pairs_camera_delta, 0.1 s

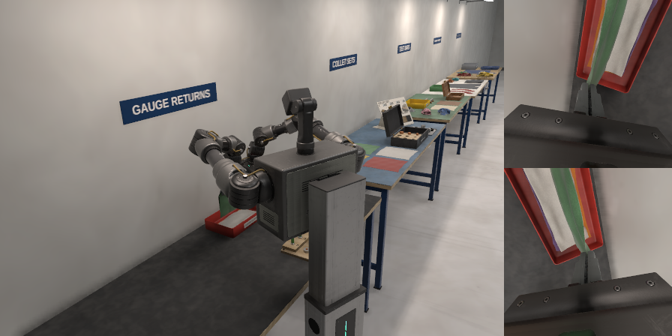R -27 66 2044, -24 81 54, -75 -51 42, 2. L -150 125 1900, -25 80 54, 75 52 -42, 2. Base. Camera 985, -5 -94 -34

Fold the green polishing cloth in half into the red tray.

R: position x=-11 y=+6 z=+13 rotation rx=+0.8 ry=-0.7 rz=+0.4 grip=+1 | L: position x=-10 y=+5 z=+14 rotation rx=+0.1 ry=-0.4 rz=+0.2 grip=+1 | base forward=+0 left=+0 turn_left=+0.0
